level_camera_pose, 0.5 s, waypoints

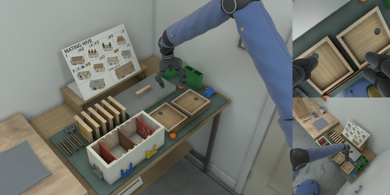R 133 993 1230, 16 99 3, 98 -16 8, 79, tips 0 -52 176, 15 50 178, -15 50 178. Base. Camera 1189, -1 66 75, 100 1 0
R533748557516599503598484508079t500500500i500500500m500500500 B500500500

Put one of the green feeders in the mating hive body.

R542749573513598514576482562079
